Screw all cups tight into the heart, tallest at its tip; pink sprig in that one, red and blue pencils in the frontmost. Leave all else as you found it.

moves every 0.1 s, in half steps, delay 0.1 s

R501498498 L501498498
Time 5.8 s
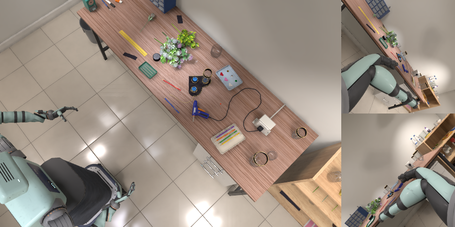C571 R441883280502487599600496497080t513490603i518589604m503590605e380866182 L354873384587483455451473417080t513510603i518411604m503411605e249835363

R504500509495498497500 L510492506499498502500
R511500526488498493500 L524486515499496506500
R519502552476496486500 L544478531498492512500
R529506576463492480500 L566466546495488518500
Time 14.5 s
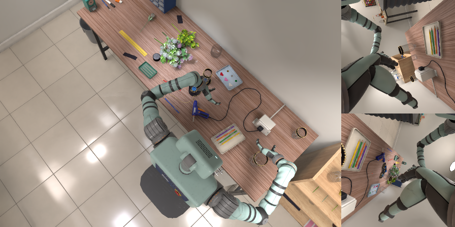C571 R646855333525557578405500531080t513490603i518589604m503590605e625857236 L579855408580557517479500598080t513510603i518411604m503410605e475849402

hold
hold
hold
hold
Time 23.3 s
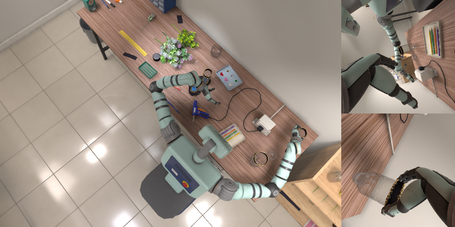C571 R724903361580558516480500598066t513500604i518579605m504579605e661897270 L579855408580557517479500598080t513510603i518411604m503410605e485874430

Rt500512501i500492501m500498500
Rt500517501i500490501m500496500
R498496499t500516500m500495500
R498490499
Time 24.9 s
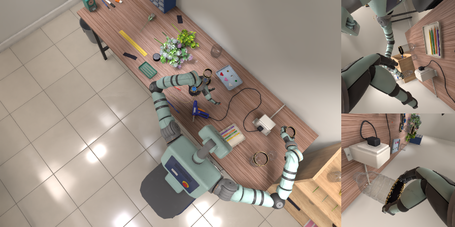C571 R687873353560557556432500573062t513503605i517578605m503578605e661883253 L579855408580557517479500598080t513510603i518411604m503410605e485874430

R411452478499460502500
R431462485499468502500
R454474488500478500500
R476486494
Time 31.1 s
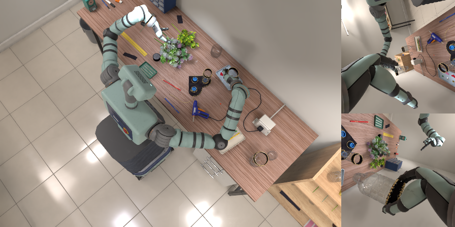C571 R598825428546557568417500556062t512503605i518578606m503578605e575837332 L507815488580558515481500598080t513510603i518411604m503410605e414835503

R490504506 L503508499492494502500t500497501i500503501m500503500
R486516508498498499500 L515522494481488505500t500495501i500505501m500505500
R484526512 L526540489470478509500m500505500
R480532516497496501500t502513500 L536556485459470512500t500495500i500505500m500505500
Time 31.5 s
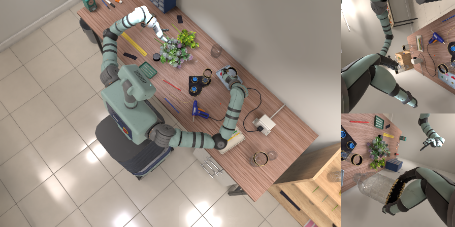C571 R596826430546558568417500556062t512503605i518578606m503578605e575838332 L508818488578560515477507597080t513508604i518414605m503413605e414836503

R472538521497494501500 L540562486453468515500t500495500i500505500m500505500
R466544525496494500500 L539562487453468515500t500495500i500505500m500505500
R462546527496496500500 L539564487453466515500t500494500i500505500m500505500
R460544526498494499500 L539564487453466515500t500495500i500505500m500505500
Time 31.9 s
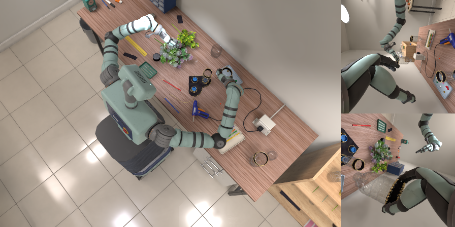C571 R590837435543560568415502552062t514503605i518578606m503578605e574845335 L518834485567574509450536579068t513501604i518421605m503420605e415845502

R458544522498494499500 L539564487451466514500t500495500i500505500m500505500
R456544521498494499500 L539566487451466514500t500494500i500505500m500505500
R453542522500494500500 L539566487453466515500t500495500i500505500m500505500
R453540522500494500500 L541564488453466515500t500495500i500505500m500505500
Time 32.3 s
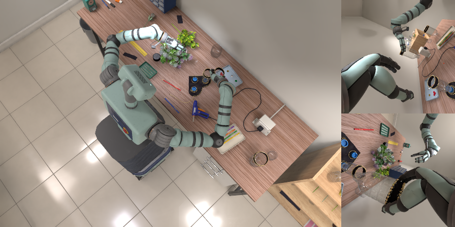C571 R582846440541560568413503549062t514503605i518578606m503578605e573849337 L525847483558581497431552550057t513496604i518426605m504425605e417850500

R450538520500494500500 L541566488453466515500t500495500i500505500m500505500
R448536519502494501500 L539566487453466515500t500495500i500505500m500505500
R444532519503494502500t499513500 L539566487453466515500t500495500i500505500m500505500e533552477
R443530516503494502500 L540566490453464515500t500496500i500505500m500505500e537560470
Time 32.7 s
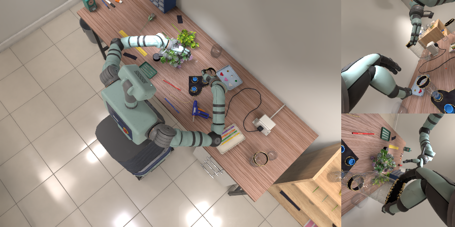C571 R569856446537560571411502545062t514503605i518578606m503578605e570858341 L535864479551583478415553506044t513489604i518433605m504432605e424860497

R446532516504494500500 L540566490453464515500t500496500i500505500m500505500
R448536515504494500500 L538568489453466515500t500496500i500505500m500505500
R457542511 L538570489453466515500t500496500i500505500m500505500
R467548507502498501500 L539574487456466514500t500496500i500505500m500505500
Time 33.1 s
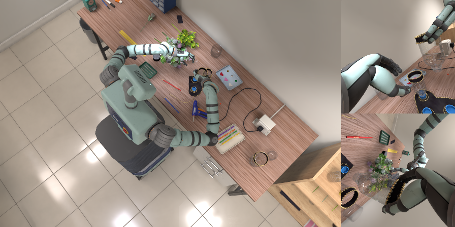C571 R559863450534558574409501542062t513503605i518578606m503578605e567863343 L543878477549579463413540471035t513485604i518438605m504437605e430869491

R477556504502498501500 L535584487464472512500t500496500i500505500m500505500
R488558500 L528592486475480509500t500496500i500505500m500505500
R497554498 L521596487485488506500t500496500i500505500m500505500
R498546499e477532496 L514592487t500496500i500505500m500505500
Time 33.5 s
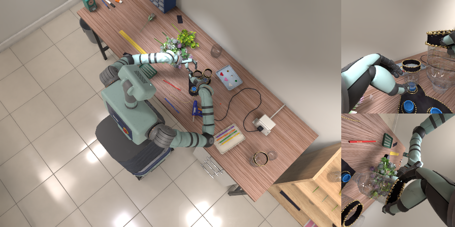C571 R554877451533558575409500541062t513503605i518578606m503578605e561873341 L552899474551571451419519444023t513480604i517445605m504444605e437883479

R498536499 L508572490t500496500i500506500m500505500
R498526499 L503546495t500495500i500505500m500505500
R498512499 L502520497t500495500i500504500m500505500
Lt500495500
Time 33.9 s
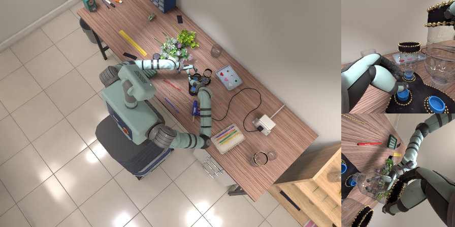C571 R554885451533558575409500541062t513503605i518578606m503578605e558877341 L554913472551570451420518443014t513476605i517451606m504449605e439885475

L498496499t499495500
Lt500499500
Lt500493498i500505498m500503499
Lt500498500i501500500m500501500
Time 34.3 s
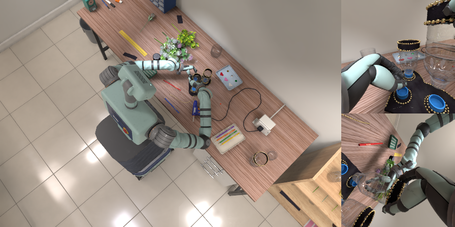C571 R554885451533558575409500541062t513503605i518578606m503578605e558877341 L554913472551571451420519443006t513471605i517453606m504452605e439886475

R498496499 L497496501i500499500
R498494499
Lm500499500
hold
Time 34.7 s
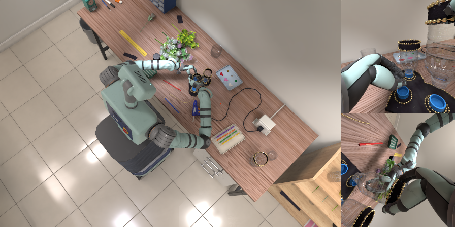C571 R554885451533558575409500541062t513503605i518578606m503578605e558877341 L554913472551571451420519443003t513469604i518453605m504453605e439885475

hold
R498502499 L499502497
R498508499 L502510497
R498516499 L503520495
R498524499 L503528490
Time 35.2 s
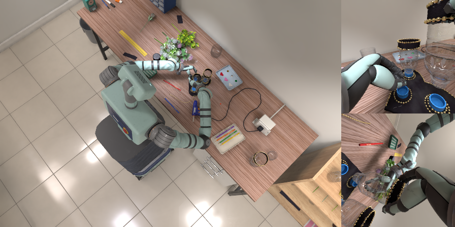C571 R554886451533558575409500541062t513503605i518578606m503578605e558877341 L554915472551571451420519443004t513469605i518453605m504453605e439886475

R499528497 L503534490500498500500
R497530496 L505534491
R497530498503498499500 L503528495
R498526499 L500520496
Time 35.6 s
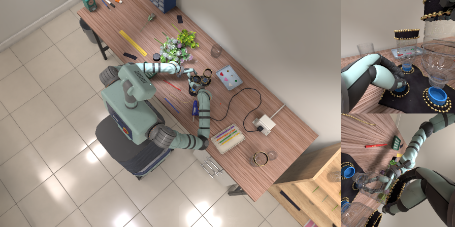C571 R554893451533558575409500541062t513503605i518578606m503578605e555880340 L555922471552571451420519442004t513469605i518453605m504453605e441887472

R499520497500500500500 L497516496
R499512497 L499516497
R500506500 L501516498t495504501
L501516498t494506501
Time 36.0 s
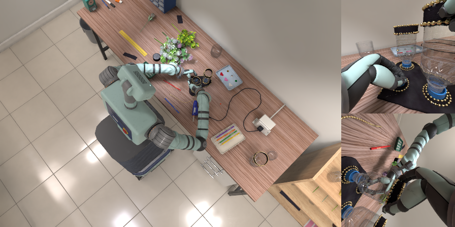C571 R554898450533557575408500540062t513503605i518578606m503578605e553882339 L555925470552570451421519442000t517465603i518453605m504453605e442887472

Lt493506501
Lt493506502
Lt493505501
R500496500 Lm499500501
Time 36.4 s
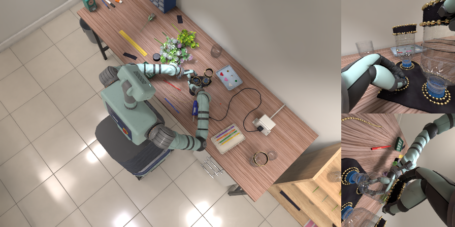C571 R554898450533557575408500540062t513503605i518578606m503578605e553882339 L556926470552570452421520442005t511471605i518453605m504453604e442887471

L497510498t499500500
Lt500499500
Lt501499500m498499502
L497504498
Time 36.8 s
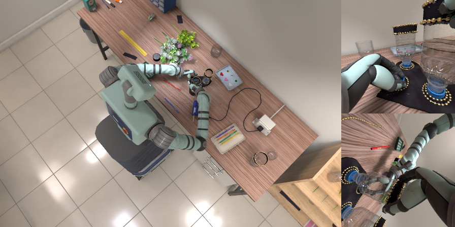C571 R554898450533557575408500540062t513503605i518578606m503578605e553882339 L556926470552570452421519442006t510471605i518453605m504453604e442887471

L497502498t502498499
L497500498
hold
L498500499t501499500
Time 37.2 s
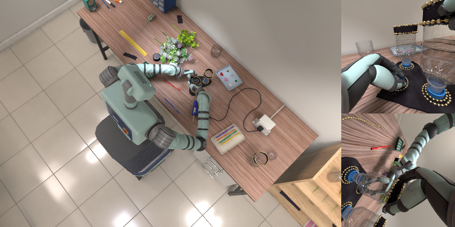C571 R554898451533557575408500540062t513503605i518578606m503578605e553882339 L556926470552570452420519442005t512470605i518453605m503453605e442887471

Rt501513500 Lm500499501
hold
hold
R499498493503500499500
R500498488507500499500 Lt500499500m500499501
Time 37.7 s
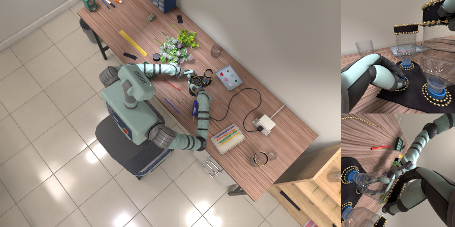C571 R554898450533556576408499540062t513503605i518578606m503578605e553883338 L556925470552570452420519442004t513470605i518453605m503453605e442887471

R501498487509500500500 Lt500498500
R501498487506500501500
R500502491504500500500
R499504497
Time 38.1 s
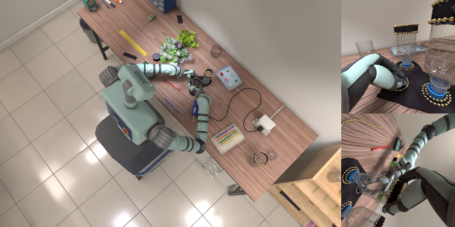C571 R554898448532553578408497540062t513503605i518578606m503578605e552884335 L556926470552570452420519442004t513469605i518453605m503453606e442887471

R498504499 Lm500499500
Lt500499499
Lm501499500
hold
hold
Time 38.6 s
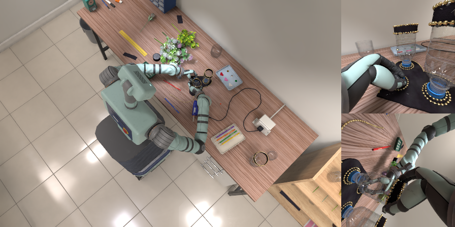C571 R555899448532552579408497540062t513503605i518578606m503578605e551885335 L556926470552571452420519442003t513468604i518453605m504452605e442887471

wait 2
R498496499
R498492499
R501494503503500499500
R503498504
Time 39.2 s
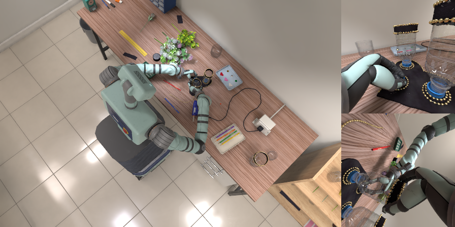C571 R555898448533552579408497540062t513503605i518578606m503578605e551884335 L556926470552571452420519442003t513468604i518453605m504452605e442887471

R500500500503500499500 Lm499500500
R498500499 Lt499500500
R498500499
R500500500 Lm499501501
